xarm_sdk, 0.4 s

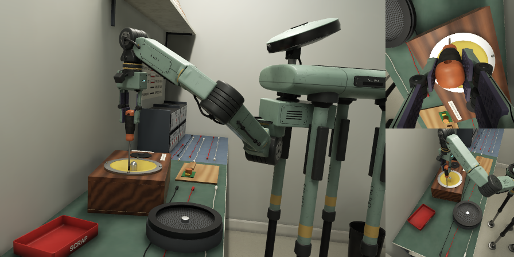R 699 46 323, 0 0 -100, 88 -47 0, 31. Base. Camera 616 1117 462, -11 -98 -15, -99 10 7
arm.set_servo_cartesian([699.4, 46.4, 322.6, 179.9, 0.0, 61.7])
arm.set_gripper_position(222)
base.move(0.0, 0.0, 0.0)

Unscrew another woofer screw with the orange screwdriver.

arm.set_servo_cartesian([700.4, 46.9, 322.3, 180.2, -0.2, 6.8])
arm.set_gripper_position(0)
